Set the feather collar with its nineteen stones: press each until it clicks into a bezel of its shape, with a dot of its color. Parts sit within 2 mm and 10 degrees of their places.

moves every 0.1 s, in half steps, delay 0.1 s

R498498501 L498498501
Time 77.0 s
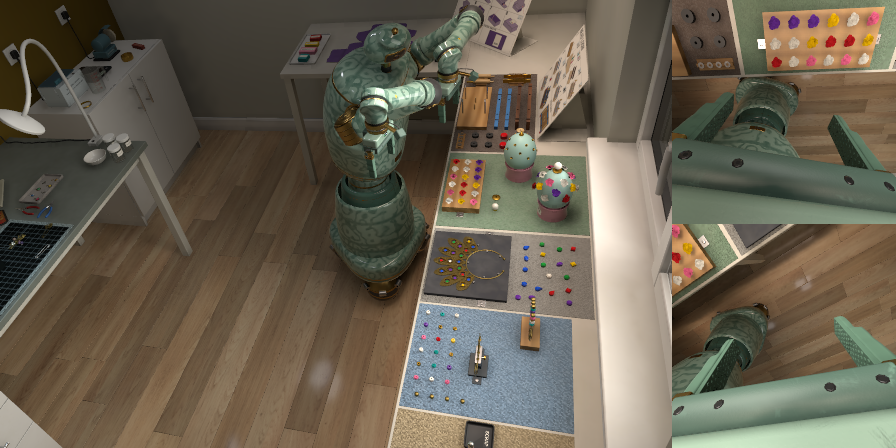C543 R491769592500600500450500413110e531743644 L552784673500600500449500414110e581733739

R498496501 L498496501
R497488502e497492502 L498488501e491484505
R497478502e493482504 L497478502e485470506
R495468503499500498500e490472506 L495466503499500498500e482458508
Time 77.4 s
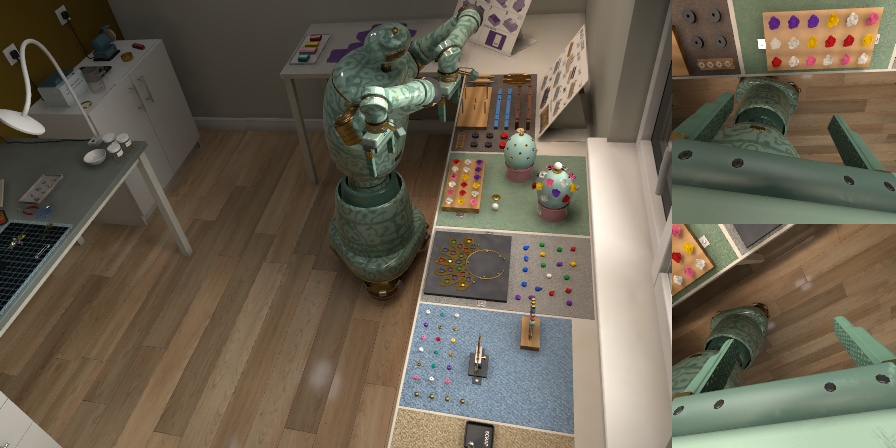C543 R491767592500600500450500413110e531743644 L552782673500600500449500414110e580732739

R497460502e488464507 L495458503e480454509
R497452502e485458509 L498452501e478450511
R498444501e482452508 L500446500e477448509
R498444501e482452508 L498446501e479450508
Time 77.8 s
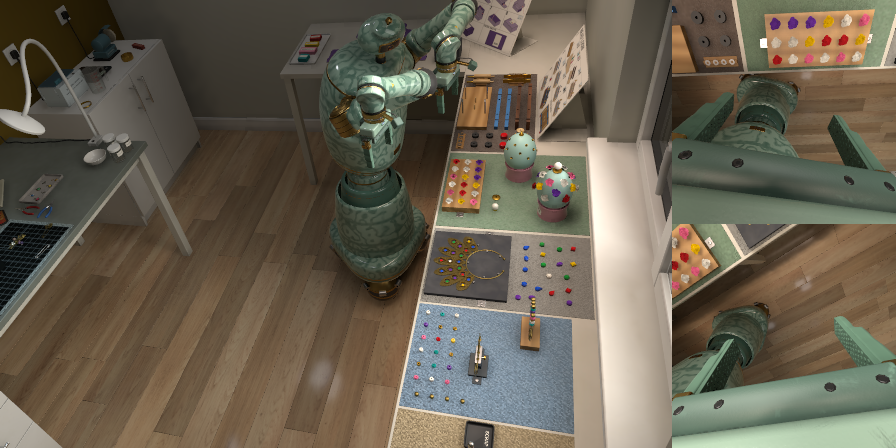C543 R491758593501600500450500413110e528735645 L551773673501600499449500414110e576722741

R498450501e485456509 L499450503e483454507
R498456501e486458508 L499454503e485456506
R500456500e486458508 L500456500e484454505
R500450500e486456508 L498452501e484456505
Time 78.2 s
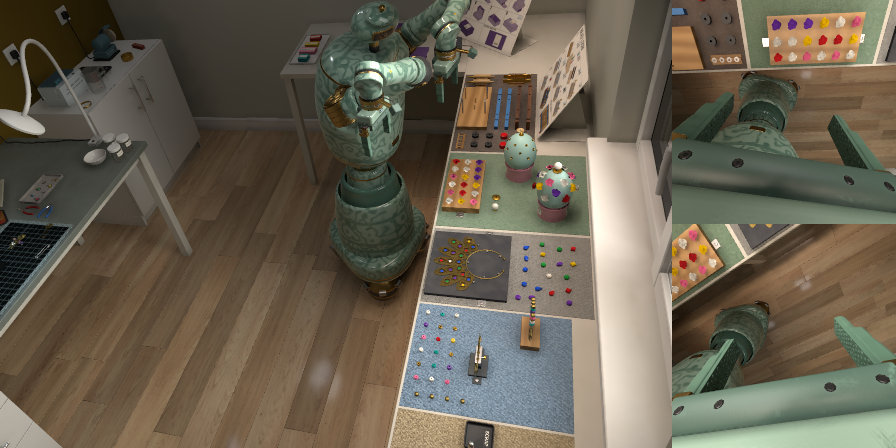C543 R490748593501600500450500413110e525725647 L551762673501600499449500414110e572712743

R498450501e486456508 L498450501e486456504
R498452501e486456508 L500452500e486458504
R500456500e488460507 L500456500e486456504
R500456500e490460506 L500456500e486456504
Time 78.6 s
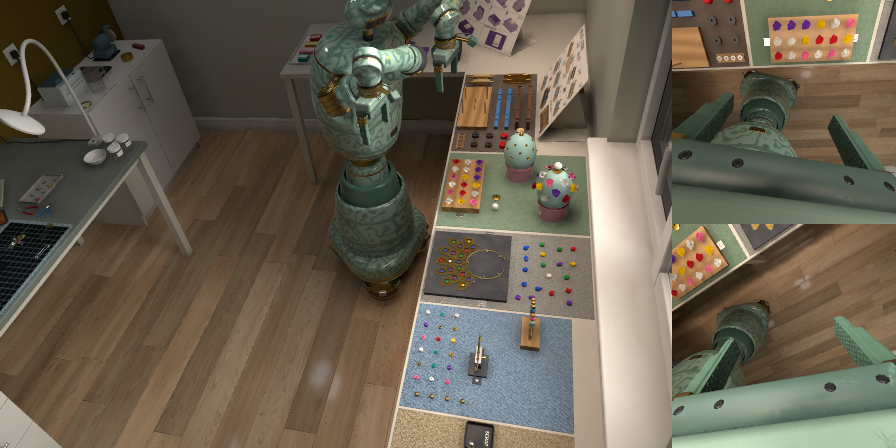C543 R490738593501600500450500413110e522716649 L551752673501600499449500414110e569703744

R500454500e490458506 L498454501e486456504
R500452500e488456507 L500454500e488458503
R500454500e488456507 L500456500e489460502
R500456500e490458506 L500456500e489460502
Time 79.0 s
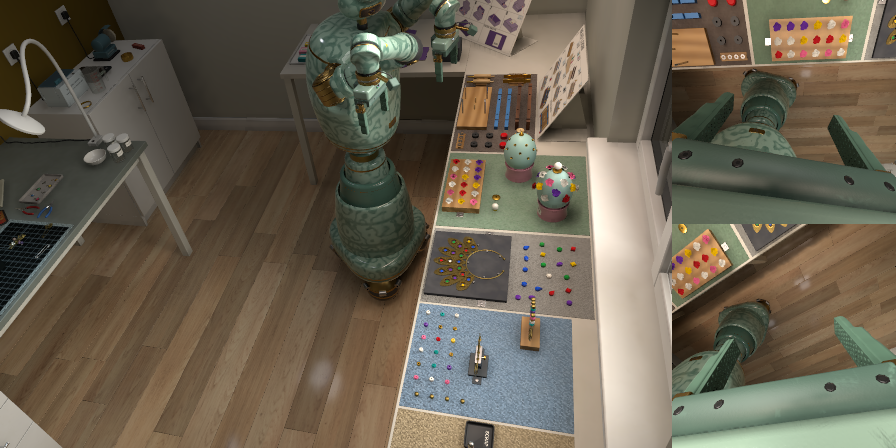C543 R491729593501600500450500413110e519707650 L551743673501600499449500414110e566694744

R500456500e490460503 L500456500e488458503
R498458501e490462503 L500458500e489460502
R500458500e491460505 L500458500e491462501
R500458500e491460505 L500458500e492460502
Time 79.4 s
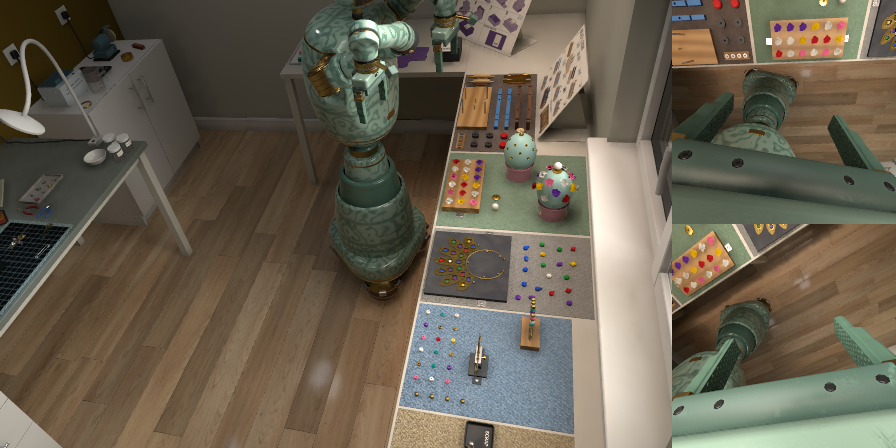C543 R491720593501600500450500413110e517699651 L551734673501600499449500414110e564686744

R501456502e491458505 L498456501e491458501
R500454500e490458503 L500454500e491458501
R500458500e492460502 L500458500e493460500
R500466500e497468502 L500468500e496464500
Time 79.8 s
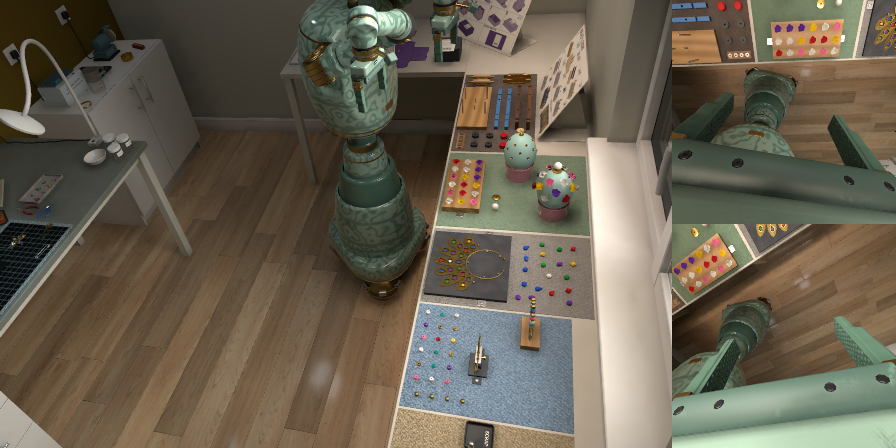C543 R491711593501600500450500413110e515690651 L551725673501600499449500414110e562677745

R502478499e498478501 L500478500501500502500e498474501
R502488499 L501488502
R500496500501500502500
hold
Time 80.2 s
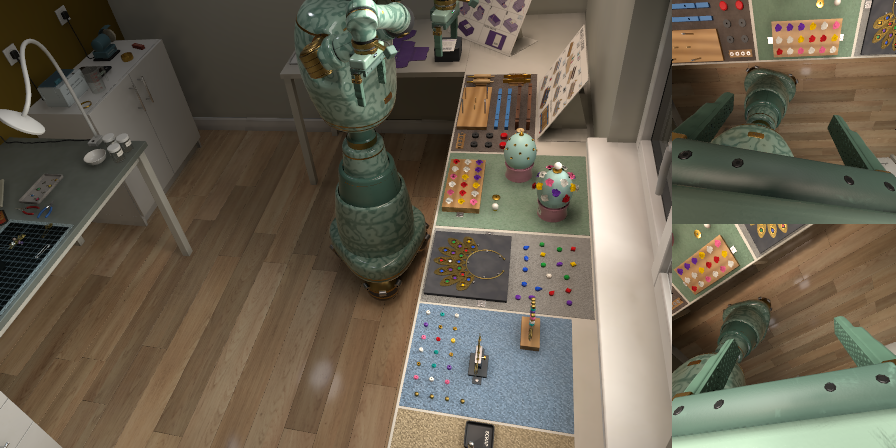C543 R491707592501600500450500413110e515685652 L551722673500600500449500414110e561672745

L500496500
hold
hold
hold
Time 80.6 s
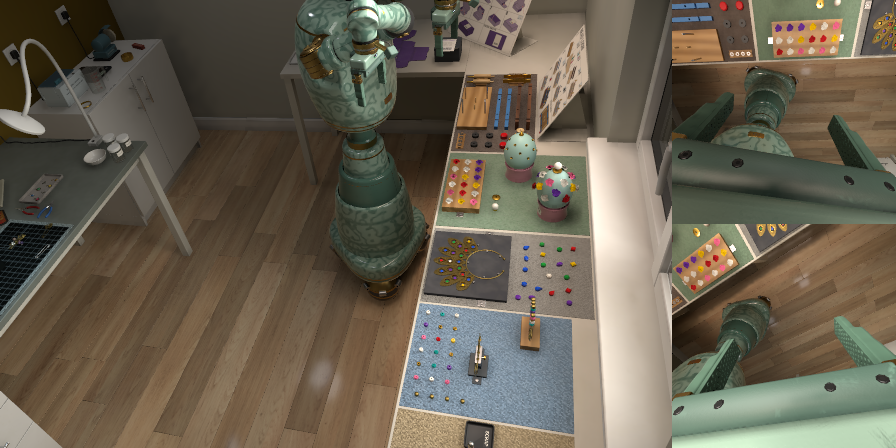C543 R491707592500600500450500413110e515685652 L552722673500600500449500414110e561672745

L504504502498498501500
L512512505498498504500
L521522508497494506500
L531534514496492509500e543536521
L539546519494490513500e556552532
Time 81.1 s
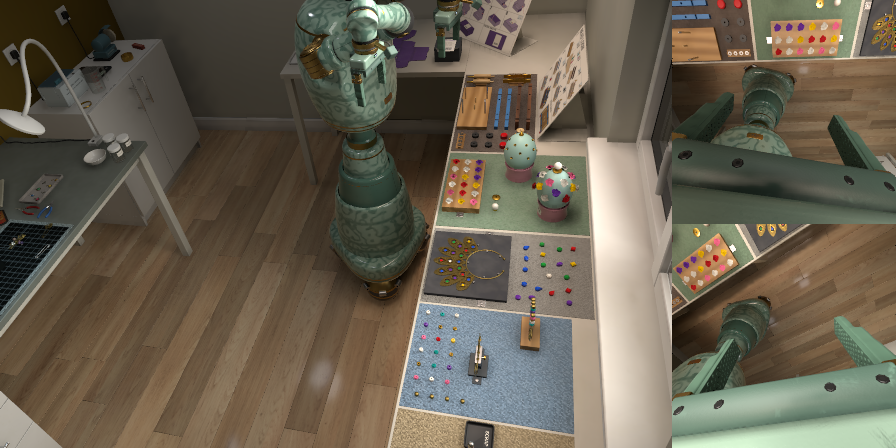C543 R491707592500600500450500413110e515685652 L554724673498600498451497413110e564674746

L549560524493486516500e562566542
L553574531491482517500e563576551
L556588539490478518500e563586563
L556600548490476518500e559600577
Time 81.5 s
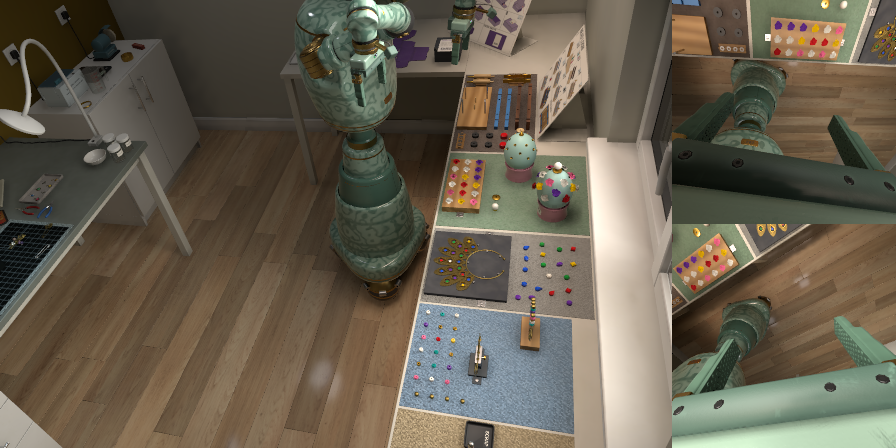C543 R491707592500600500450500413110e515685652 L564736678487599492461488409110e576687754

Re500500500 L556612560491472519500e551610586
L553624573492470518500e538616596
L546632586493466516500e522616612
L539638600495464512500e504610625
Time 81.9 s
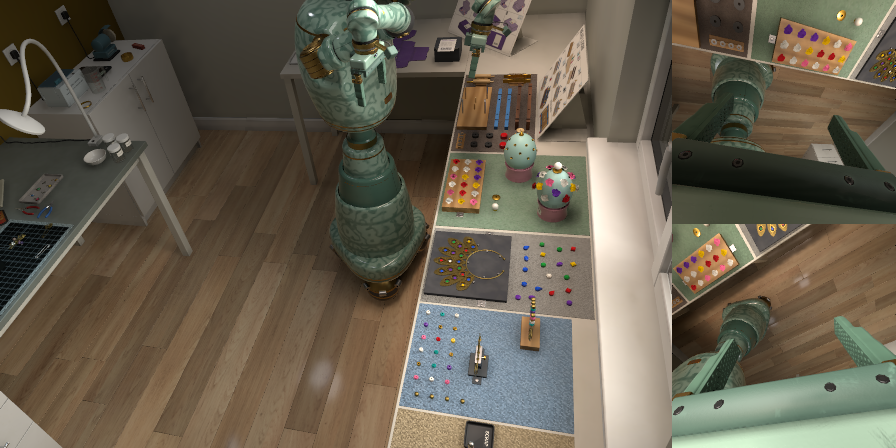C543 R491707592500600500450500413110e515685652 L576760690477596482481478404110e587709772

L527638616498462508500e485604632
L515636631501462506500e468590638
R498498501 L505628641504464502500e451572638
L492616651506466499500e437548637
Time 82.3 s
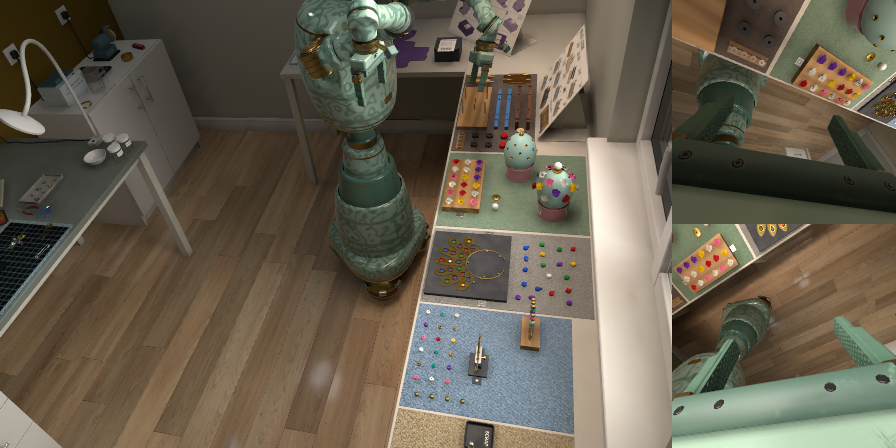C543 R491707592500600500450500413110e515685652 L582789713476593473509475404110e585731799

L481600660510468497500e429524631
L471584663515472494500e423500622
L465566660515478491500e423480606
L460546652517484490500e427460592
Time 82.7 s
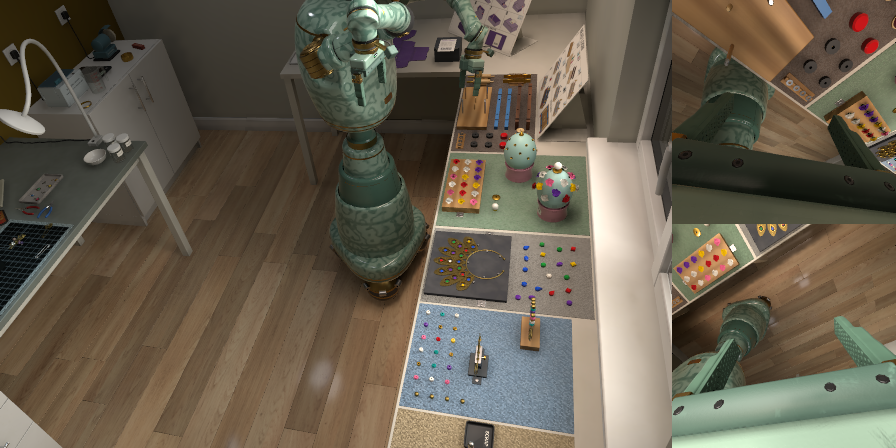C543 R491707593500600500450500413110e515685652 L579811746484595475531480407110e570737827

L457528644519488489500e434446576
L458512629519492489500
L459500615518496492500
L460492598517500493500
